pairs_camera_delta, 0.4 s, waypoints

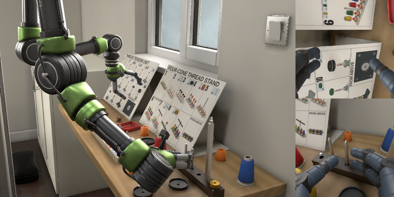R 104 174 979, 65 5 76, 75 14 -65, 19, tips 0 -19 145, 12 18 146, -12 18 146. L -76 -43 1503, 60 68 42, -72 68 -8, 81, tips 0 50 146, 12 -48 147, -12 -48 147. Base. Camera 513, 1 -96 -27

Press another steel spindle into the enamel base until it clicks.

R: position x=+11 y=+1 z=+10 rotation rx=+2.3 ry=+3.2 rz=+1.8 grip=+1 thumb thumb_x=+0 thumb_y=+0 thumb_z=+0 index index_x=+0 index_y=+0 index_z=+0 middle middle_x=+0 middle_y=+1 middle_z=+0 | L: position x=+0 y=+0 z=+0 grip=+1 thumb thumb_x=+0 thumb_y=+0 thumb_z=+0 index index_x=+0 index_y=+0 index_z=+0 middle middle_x=+0 middle_y=+0 middle_z=+0 | base forward=+0 left=+0 turn_left=+0.0
